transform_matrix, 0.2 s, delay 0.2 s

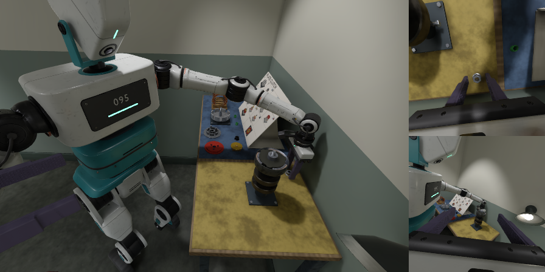R 329 -229 402, 22 97 -7, 97 -21 14, 128. L 600 438 17, 0 0 -100, -59 80 0, 51. Base. Camera 632 -250 649, -47 64 -61, 80 60 1
right matrix: -0.121 0.969 0.217 0.329 0.098 -0.206 0.974 -0.229 0.988 0.139 -0.070 0.402; gripper: 0.128
left matrix: -0.805 -0.594 0.000 0.600 -0.594 0.805 -0.002 0.438 0.002 -0.001 -1.000 0.017; gripper: 0.051
base: 0.000 0.000 0.000

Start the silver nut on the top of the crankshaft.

left matrix: -0.805 -0.594 0.000 0.600 -0.594 0.805 -0.002 0.438 0.002 -0.002 -1.000 0.017; gripper: 0.003
